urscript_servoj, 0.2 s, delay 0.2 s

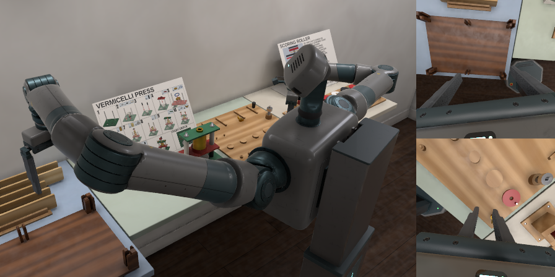R joints 114 96 -117 123 -93 88 3, 380 -538 85, 0 1 -100, 42 -91 -1, 36. L joints -16 123 21 97 122 -87 17, 500 518 341, 0 0 -100, 0 -100 0, 128. Torso joints 677. Base. Camera -373 969 1080, 52 -65 -56, -77 -64 3
servoj([1.9935, 1.6676, -2.0423, 2.1429, -1.6240, 1.5433, 0.0519]) # right
rq_move(184) # right
servoj([-0.2825, 2.1507, 0.3590, 1.6929, 2.1254, -1.5264, 0.2984]) # left
rq_move(0) # left
set_torso([0.677])
set_base([0.000, 0.000, 0.0000])

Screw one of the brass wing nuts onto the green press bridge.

servoj([2.0064, 1.7550, -2.0647, 2.0787, -1.6678, 1.5510, 0.0277]) # right
servoj([-0.2845, 2.1521, 0.3594, 1.6915, 2.1254, -1.5261, 0.2978]) # left
set_base([0.000, 0.000, -0.0003])
